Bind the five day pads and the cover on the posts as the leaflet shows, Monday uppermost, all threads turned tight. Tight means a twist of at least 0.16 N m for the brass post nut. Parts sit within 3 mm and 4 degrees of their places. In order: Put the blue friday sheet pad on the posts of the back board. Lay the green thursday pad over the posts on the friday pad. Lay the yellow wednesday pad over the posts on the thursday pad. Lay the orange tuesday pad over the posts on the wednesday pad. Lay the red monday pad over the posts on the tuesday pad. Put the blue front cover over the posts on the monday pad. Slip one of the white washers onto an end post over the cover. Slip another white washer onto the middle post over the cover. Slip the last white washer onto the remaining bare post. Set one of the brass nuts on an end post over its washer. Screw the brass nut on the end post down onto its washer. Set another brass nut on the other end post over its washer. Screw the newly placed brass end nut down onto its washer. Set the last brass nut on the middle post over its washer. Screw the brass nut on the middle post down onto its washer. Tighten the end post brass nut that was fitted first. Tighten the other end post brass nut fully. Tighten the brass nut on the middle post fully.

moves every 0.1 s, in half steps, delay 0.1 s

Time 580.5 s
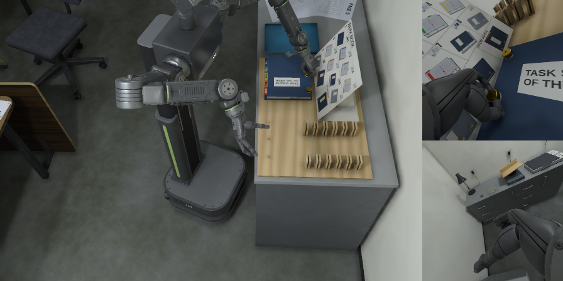C555 R517777436583553481456541420081t513490603i518589604m503590605r489590602l476588586e419732455 L592895615499600501431499572011t517477591i514445592m506462553r491464547l482465542e540792658

hold
L497498500500508500500
L497498500500516500500
L498498499500524500500
L498498499498526499500
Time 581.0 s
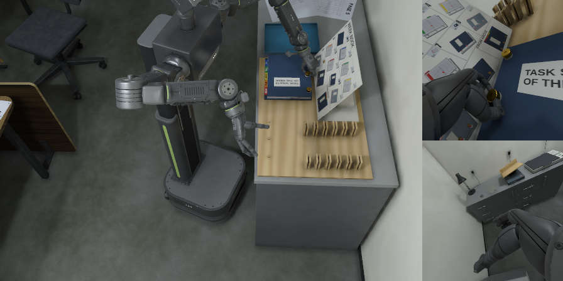C555 R517777436583553481456541420081t513490603i518589604m503590605r489590602l476588586e419732455 L592895615499600501433499575011t517477591i514445592m506462553r491464547l482465542e540792657

L497498500498526499500
L497498500500526500500t498481491r500499500
L497498500500528500500
L497498500500526500500
L497498500500518500500
